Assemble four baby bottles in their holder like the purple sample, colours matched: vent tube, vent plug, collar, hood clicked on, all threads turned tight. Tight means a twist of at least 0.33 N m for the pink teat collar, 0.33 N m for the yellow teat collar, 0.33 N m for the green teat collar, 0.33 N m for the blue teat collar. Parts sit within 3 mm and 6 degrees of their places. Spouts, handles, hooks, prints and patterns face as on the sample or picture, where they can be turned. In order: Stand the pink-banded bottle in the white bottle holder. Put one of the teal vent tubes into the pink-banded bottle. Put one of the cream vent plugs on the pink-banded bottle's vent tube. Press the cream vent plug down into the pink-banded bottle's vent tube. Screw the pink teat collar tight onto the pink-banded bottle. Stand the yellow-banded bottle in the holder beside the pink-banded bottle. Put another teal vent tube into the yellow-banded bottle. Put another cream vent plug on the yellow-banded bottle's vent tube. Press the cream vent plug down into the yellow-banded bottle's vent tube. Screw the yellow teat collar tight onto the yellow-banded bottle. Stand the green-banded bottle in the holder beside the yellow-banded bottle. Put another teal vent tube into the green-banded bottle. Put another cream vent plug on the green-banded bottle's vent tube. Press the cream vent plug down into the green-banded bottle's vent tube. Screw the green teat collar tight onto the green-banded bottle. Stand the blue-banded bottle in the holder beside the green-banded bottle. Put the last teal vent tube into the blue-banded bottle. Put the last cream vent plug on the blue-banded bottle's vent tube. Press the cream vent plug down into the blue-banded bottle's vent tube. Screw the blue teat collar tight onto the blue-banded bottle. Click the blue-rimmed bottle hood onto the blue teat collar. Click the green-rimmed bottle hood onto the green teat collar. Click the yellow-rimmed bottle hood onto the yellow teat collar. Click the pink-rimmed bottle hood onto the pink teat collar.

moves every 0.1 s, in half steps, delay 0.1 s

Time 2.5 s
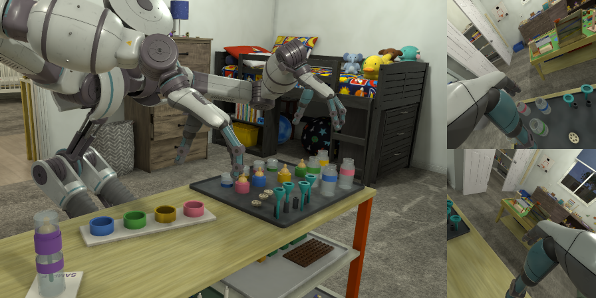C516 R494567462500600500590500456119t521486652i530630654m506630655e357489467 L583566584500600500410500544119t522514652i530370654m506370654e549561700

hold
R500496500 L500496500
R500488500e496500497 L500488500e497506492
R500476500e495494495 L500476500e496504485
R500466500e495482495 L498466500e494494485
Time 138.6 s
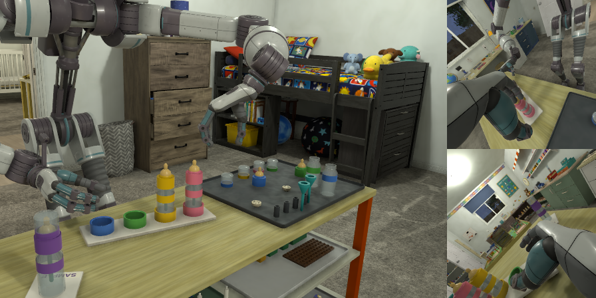C516 R419603495596526506506500400073t521511653i530604654m506604655e271539496 L506571536500600500596500527068t521486653i530398655m506398655e529493648

L539512526500462500500e503500561
L541508526498462500500e501496561
L541508526498460500500
L541510526500460500500
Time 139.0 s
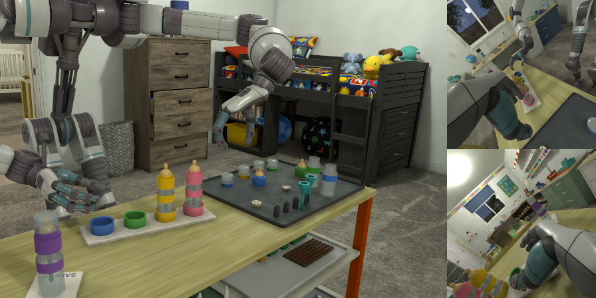C516 R419603495596526506506500400073t521511653i530604654m506604655e271539496 L513573540500600500587500550068t521486653i530398655m506398655e529493657

L541510526500462500500
L541510524500462500500
L539510526498462500500e494490552
L541510526498462498500
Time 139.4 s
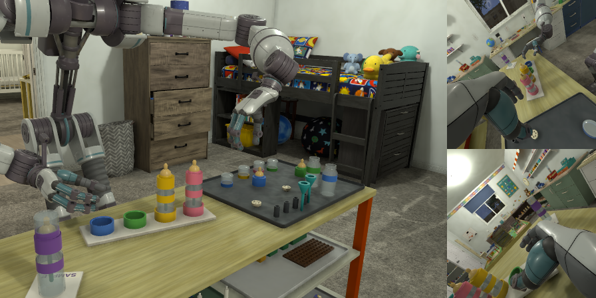C516 R419603495596526506506500400073t521511653i530604654m506604655e271539496 L522575546499600501569500573068t521486653i530398655m506398655e529493669

L541506526500460498500
L538512528500460500500
L541508526498462500500
L541508526500462500500
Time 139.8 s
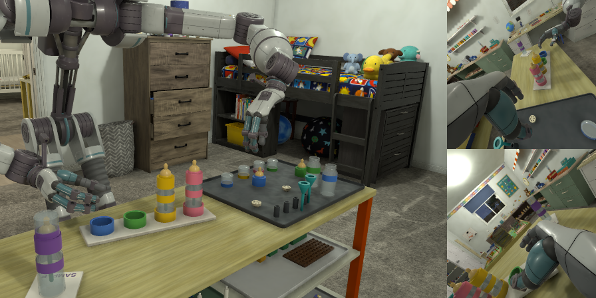C516 R419603495596526506506500400073t521511653i530604654m506604655e271539496 L531577552500600500541500591068t521486653i530398655m506398655e527491681

L539508526500462500500e493484535
L539510526500460498500
L541508524500460498500
L541508524500462500500
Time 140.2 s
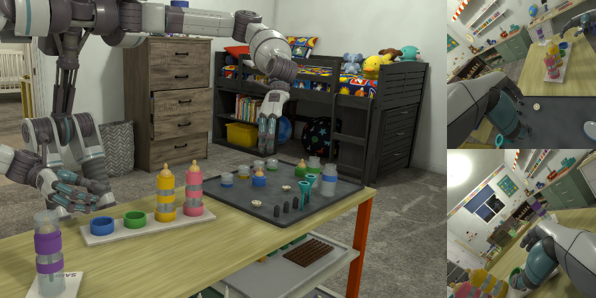C516 R419603495596526506506500400073t521511653i530604654m506604655e271538496 L540579557500600500514500599068t521486653i530398655m506398655e525488688

L541506524498462500500
L540510528500460498500
L539510526500460498500e495490520
L539508524500462498500e495492518
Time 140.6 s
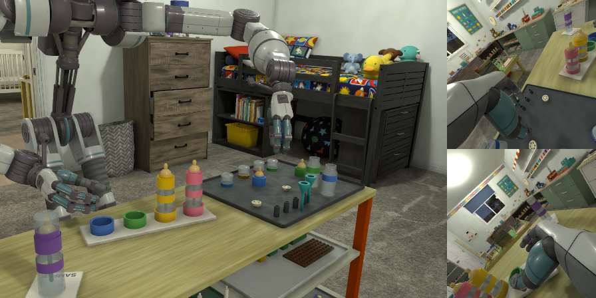C516 R419603495596526506506500400073t521511653i530604654m506604655e271539496 L549581563500600500485500599068t521486653i530398655m506398655e524486693

L541508524500462498500e496496516
L541506526500460500500
R500500500 L541508526500460500500
L541510526500460498500
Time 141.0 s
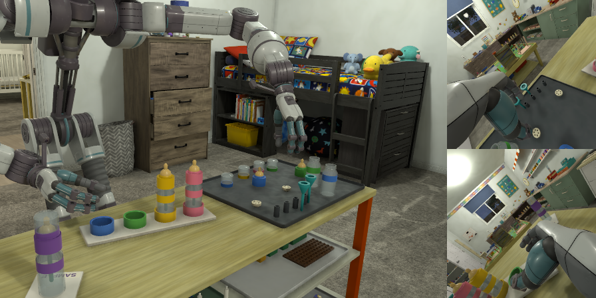C516 R419603495596526506506500400073t521511653i530604654m506604655e271539496 L556582567499600500460500592068t521486653i530398655m506398655e523486696

L541508524500460498500
L539510526500462498500
L541510526500462498500
L541510524500460500500
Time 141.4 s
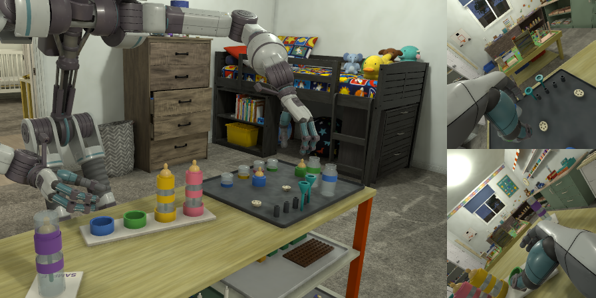C516 R419603495596526506506500400073t521511653i530604654m506604655e271539496 L566585574500600500433500574068t521486653i530398655m506398655e522489698

L541510526502460500500
L543510526502462498500e503500490
L548512531500462498500
L556512534500466498500
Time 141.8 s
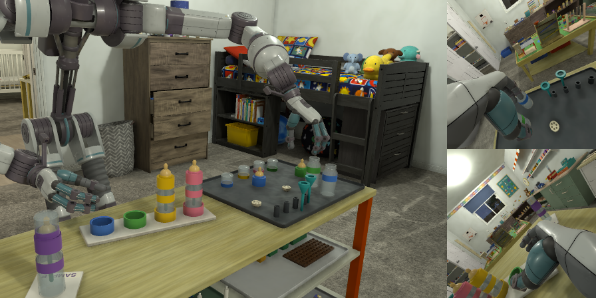C516 R419603495596526506506500400073t521511653i530604654m506604655e271539496 L574586579499600500416500555068t521486653i530398655m506398655e523490698

L552512534500476500500
L541510524
L522506513502496498500
hold
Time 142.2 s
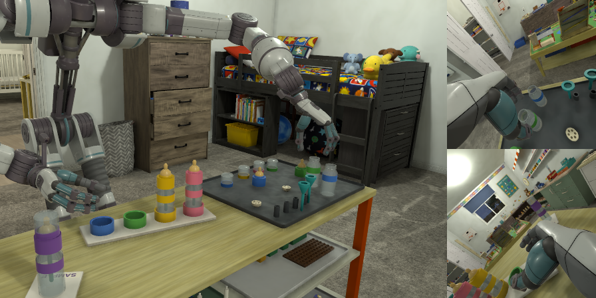C516 R419603495596526506506500400073t521511653i530604654m506604655e271539496 L584589585499600499408500539068t521486653i530398655m506398655e523491697

hold
hold
L500520502
L499542504
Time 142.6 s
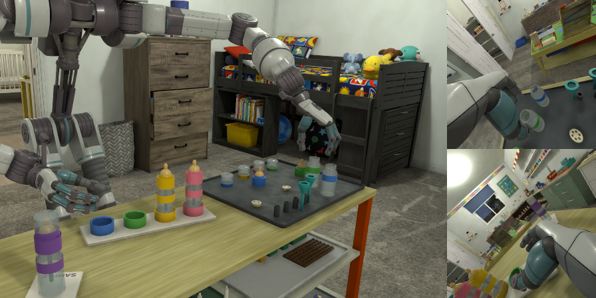C516 R419603495596526506506500400073t521511653i530604654m506604655e271539496 L585589586500600500408500538068t521486653i530398655m506398655e523491697

L499566504e504516484
L500574502e505520479
L498566500e503522482
L500546500e502518486
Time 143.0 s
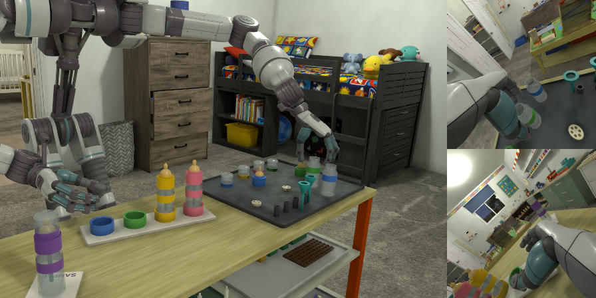C516 R419603495596526506506500400073t521511653i530604654m506604655e271539496 L585603586500600501408500539068t521486653i530398655m506398655e524496693

L500524500e501508492
hold
hold
hold
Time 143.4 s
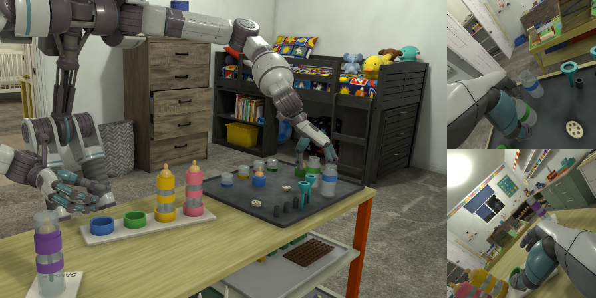C516 R419603495596526506506500400073t521511653i530604654m506604655e271539496 L585607586500600500408500538068t521486653i530398655m506398655e524497692

Lt500498500i500502500m500502500
Lt500495500i500505500m500505500
Lt500495500m500505500
Lt500495500i500505500m500505500
Lt500496500i500505500m500505500
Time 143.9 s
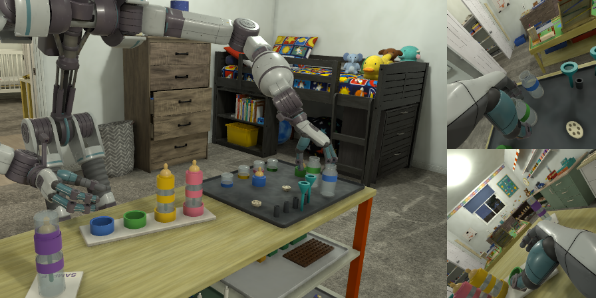C516 R419603495596526506506500400073t521511653i530604654m506604655e271539496 L585607586500600500408500538059t522482653i530402655m506402655e524497692

Lt500496500i500505500m500505500
Lt500496500i500505500m500505500
Lt500496500i500505500m500505500
Lt500496500i500505500m500505500
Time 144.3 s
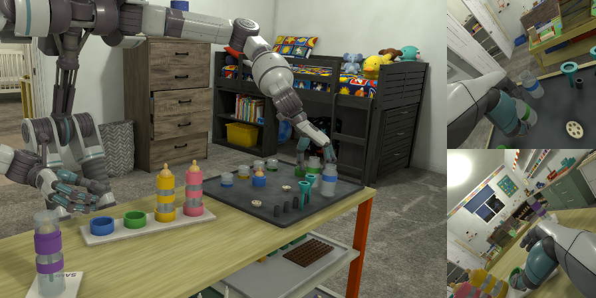C516 R419603495596526506506500400073t521511653i530604654m506604655e271539496 L585607586500600500408500538049t522477653i530409655m506408655e524497692

Lt500496500i500505500m500505500
Lt500501500i500506500m500501500
Lt500495499i500503499m500501499
Lt501485497i499507498m500504498
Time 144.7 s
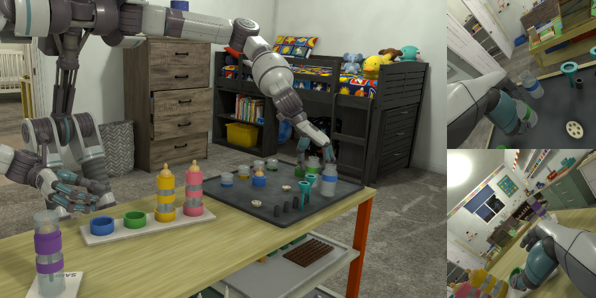C516 R419603495596526506506500400073t521511653i530604654m506604655e271539496 L585607586500600500408500538044t522477654i530413655m506412655e524497692

Lt502475495i499512497m500507498
L500498500t502476495i499514497
L500484500t501476495i500515497m500509498
L496466497t501477495i500516496
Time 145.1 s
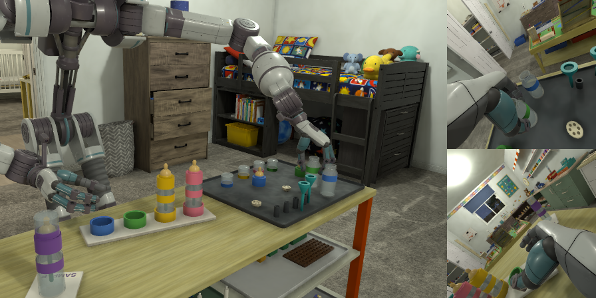C516 R419603495596526506506500400073t521511653i530604654m506604655e271539496 L585607586500600500408500539041t522473653i530413655m506412654e524497692

L477446491500504500500
L454436481500506500500
L429438471500512500500e495478521
L410452463500518502500e498478512
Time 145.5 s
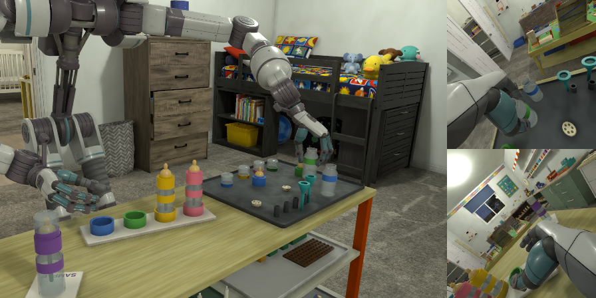C516 R419603495596526506506500400073t521511653i530604654m506604655e271539496 L578596584501600500409501541040t522474653i530414655m505412654e523493696

L401464459500520502500e499486506
L399474457500522502500e500494500
L397480457500522502500e503494492
L395486456500522502500
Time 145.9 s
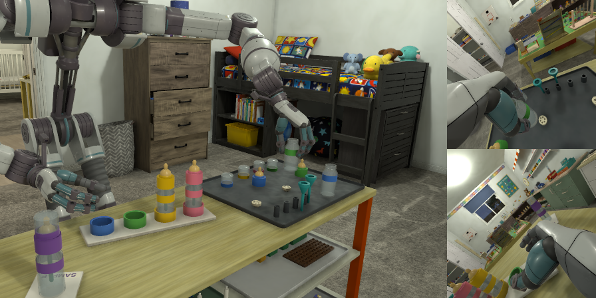C516 R419603495596526506506500400073t521511653i530604654m506604655e271539496 L557588575501600500416501555040t522474653i530414655m505412654e523491697

L395488456500524502500
L395488456500524500500
L395490456500522500500e509498467
L393494456502522502500e512498459
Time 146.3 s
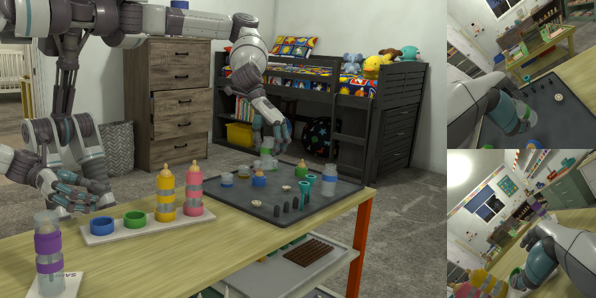C516 R419603495596526506506500400073t521511653i530604654m506604655e271539496 L538586567501600500425501567040t522474653i530414655m505412654e524492694

L395494456500522502500e511500453
L395500456500522502500
L395494454500522502500
L393498458500524502500e511508441
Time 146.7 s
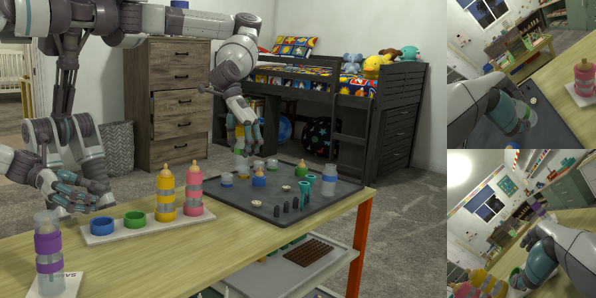C516 R419603495596526506506500400073t521511653i530604654m506604655e271539496 L513584556501600500439501579040t522474653i530414655m505412654e527493682

L395496458500522502500e511504437
L395494456500522500500e510504431
L395496454500522500500e507508424
L395496454500522502500e504510420
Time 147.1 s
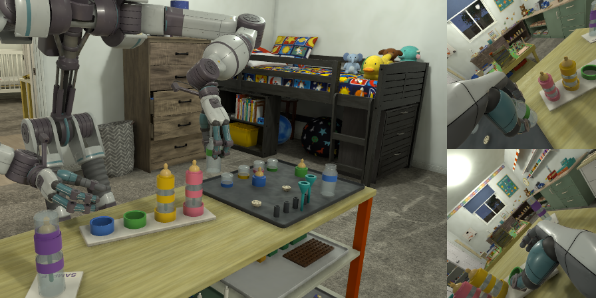C516 R419603495596526506506500400073t521511653i530604654m506604655e271539496 L490584547501600500453500588040t522474653i530414655m505412654e529494667

L395498454500524502500e501510413
L398498451500524502500e499510409
L401498447500522500500e494512402
L401502443500522500500e489512397
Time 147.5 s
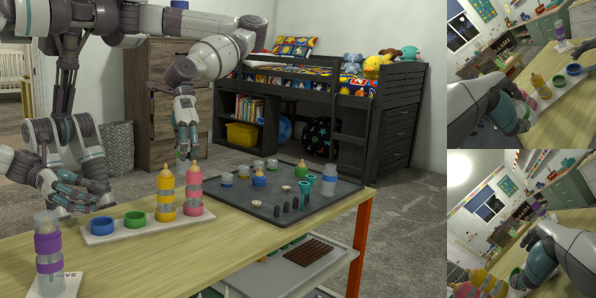C516 R419603495596526506506500400073t521511653i530604654m506604655e271539496 L471583538500600500466500594040t522474653i530414655m505412654e529496653

L406506436500522502500e483512396
L415516429500522502500e477516396
L433524417500522502500e474516399
L453532408498522500500e469516405
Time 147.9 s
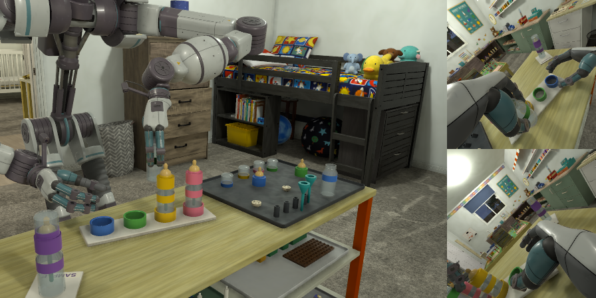C516 R419603495596526506506500400073t521511653i530604654m506604655e271539496 L451585525500600500482500598040t522474653i530414655m505412654e526498630

L471538405498518500500e470518417
L485538409498512502500e470518429
L496532431498506502500
L501520452
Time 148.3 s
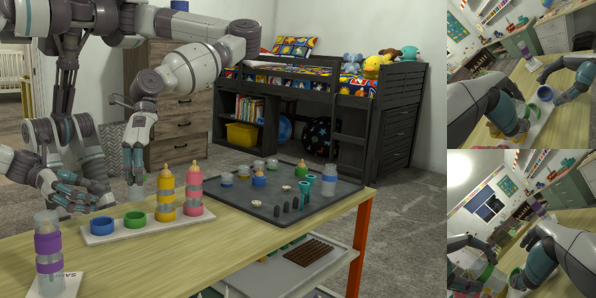C516 R419603495596526506506500400073t521511653i530604654m506604655e271539496 L443593503500600501495499600040t522474653i530414655m505412654e518502608

L503510476
hold
hold
hold
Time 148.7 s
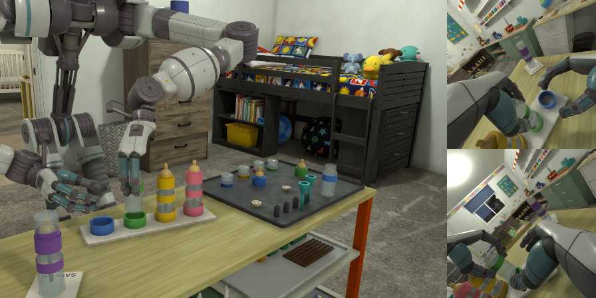C516 R419603495596526506506500400073t521511653i530604654m506604655e271539496 L443595499500600500496500600040t522474653i530414655m505412654e517503606

hold
hold
L500514500
L500528500
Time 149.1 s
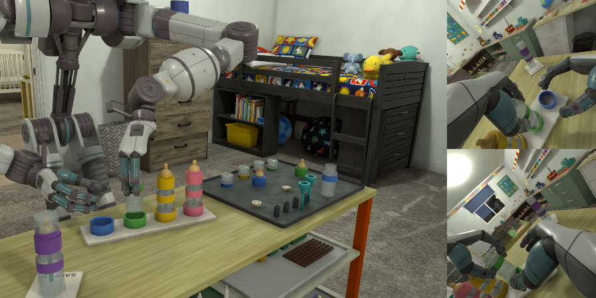C516 R419603495596526506506500400073t521511653i530604654m506604655e271539496 L444596499500600500496500600040t522474653i530414655m505412654e517504607

L500536500
L500534500e494516497
L500534500e492516497
L502528500
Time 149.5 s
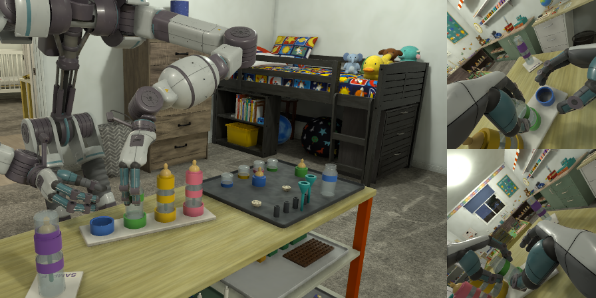C516 R419603495596526506506500400073t521511653i530604654m506604655e271539496 L444603499500600500496500600040t522474653i530414655m505412654e516508606

L500520502
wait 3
Lt501488498i499507499m501505499
Lt501500500i500500501m500501500
Lt500501500i500499500m500499500
L500502500502498500500
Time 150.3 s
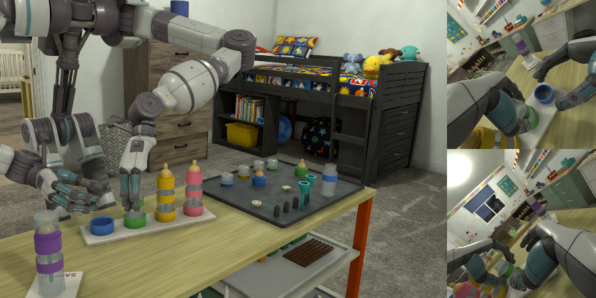C516 R419603495596526506506500400073t521511653i530604654m506604655e271539496 L444606499500600499496501600043t522475653i530413655m505412655e515511606

Lt499500500i500499499m500499500
L500498498500498500500t500501500m500499500
L502482500t500505500i500495500m500495500
L502460500t500508500i500491500m500490500
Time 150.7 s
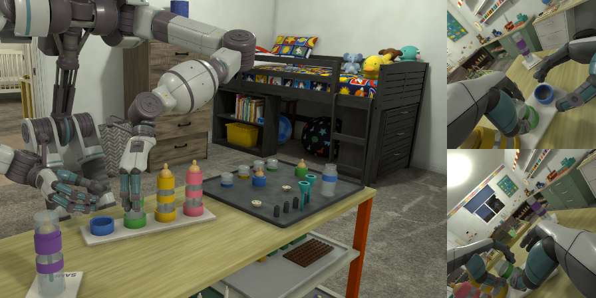C516 R419603495596526506506500400073t521511653i530604654m506604655e271539496 L444605499500600500494500600047t521477653i530411654m505409655e515510606

L500430498t500508500i500490500e510452499
L502412500t500504500e514436502
L523404507500498500500t500501500e519428519
L546410515
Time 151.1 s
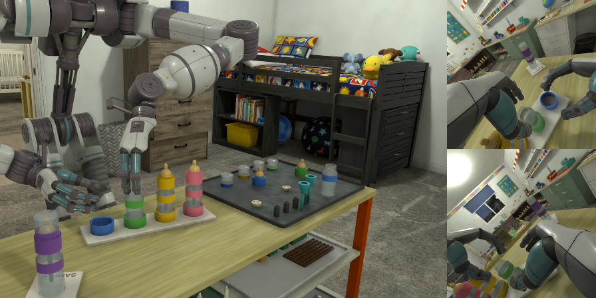C516 R419603495596526506506500400073t521511653i530604654m506604655e271539496 L445588499500600500494500600063t521484653i530401654m505400655e519498608

L571426523500496500500
L589446529502494500500e530450569
L601464531502492500500e527458575
L605472529502492500500e524466574
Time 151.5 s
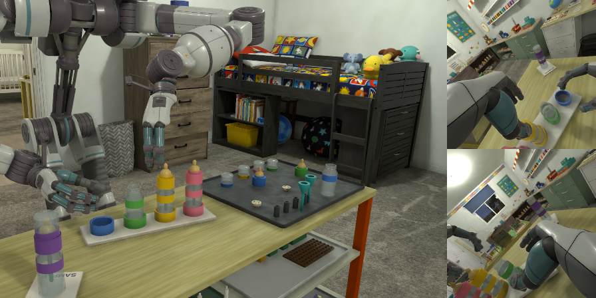C516 R419603495596526506506500400073t521511653i530604654m506604655e271539496 L463575505500600500490500599063t521484653i530401654m505400655e525488622

L605484529500494500500e521476576
L607496532500494500500e516484571
L609502530500492500500e513490567
L609510528500492500500e509494560
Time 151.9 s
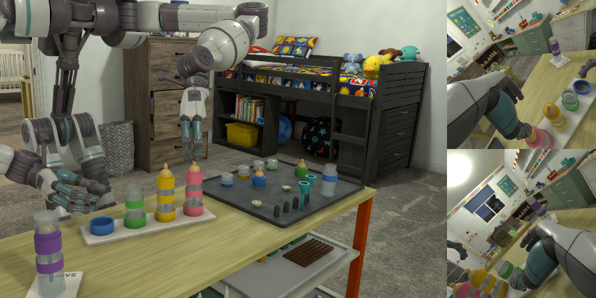C516 R419603495596526506506500400073t521511653i530604654m506604655e271538496 L486573511500600500485500599063t521484653i530401654m505400655e528484638

L607520528502492500500e508500554
L607520526500494500500e505500547
L605524527500494500500e504504543
L605524527500492498500e502504539
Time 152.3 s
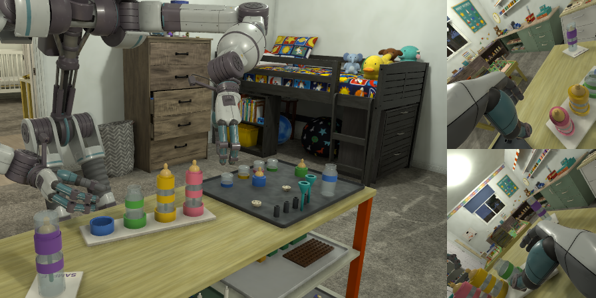C516 R419603495596526506506500400073t521511653i530604654m506604655e271539496 L508578517499600500480500598063t521484653i530401654m505400655e529484649

L605526527500492498500e501506533
L605526526500494500500e502506529
L605528527500492500500e501508522
L605526527500492498500e501508518
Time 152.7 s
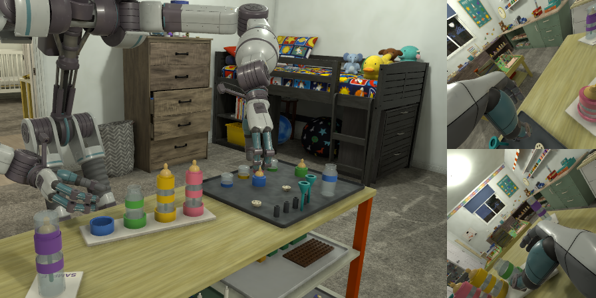C516 R419603495596526506506500400073t521511653i530604654m506604655e271539496 L528583523499600500476500597063t521484653i530401654m505400655e530485654

L605522526500494498500e500508514
L603530527500494500500e501514510
L601524525498494500500e499514506
L592528523500494498500e500516502
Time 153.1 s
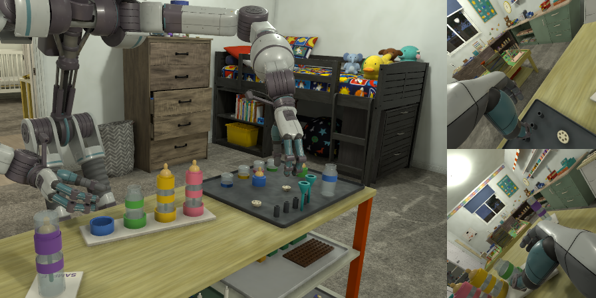C516 R419603495596526506506500400073t521511653i530604654m506604655e271539496 L553589529499600500471500596063t521484653i530401654m505400655e530488657

L572518517500496498500e500514500
L547514513e500512498
L523504505
hold
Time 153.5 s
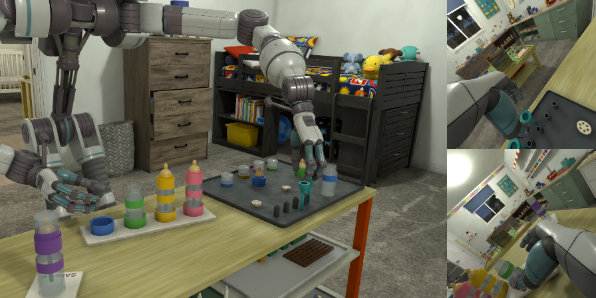C516 R419603495596526506506500400073t521511653i530604654m506604655e271539496 L564591532500600500469500595063t521484653i530401654m505400655e530490657

L498502500
hold
hold
hold
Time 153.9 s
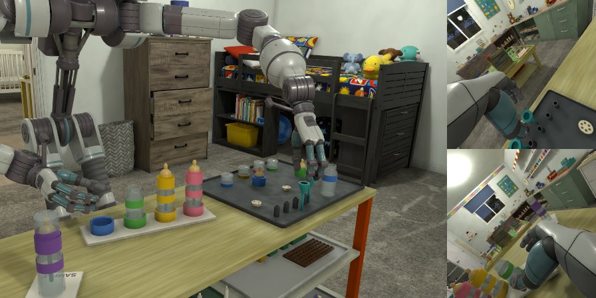C516 R419603495596526506506500400073t521511653i530604654m506604655e271539496 L564592532500600500469500595063t521484653i530401654m505400655e530490657

L500520502t500496500i499503500m501504500
L500538502t500494500i499505500m501505500
L500546502t500499500i500501500m500501500
L502536500t500493499i500504500m500502499
